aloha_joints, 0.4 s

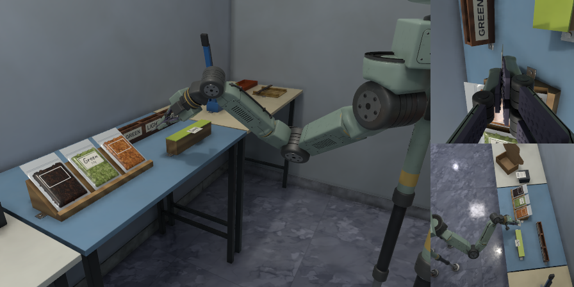R joints 53 50 -56 116 22 -92 -55, 849 -103 134, 76 -16 -63, -62 13 -78, 0. Torso joints 576. Base. Camera 377 769 484, 29 -87 -40, -95 -32 0
[0.930, 0.866, -0.986, 2.025, 0.376, -1.611, -0.962, 0.00, 0.576, 0.000, 0.000, 0.000]

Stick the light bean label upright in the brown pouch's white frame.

[0.687, 1.004, -0.969, 1.815, 0.383, -1.638, -0.839, 0.00, 0.575, 0.000, 0.000, 0.000]
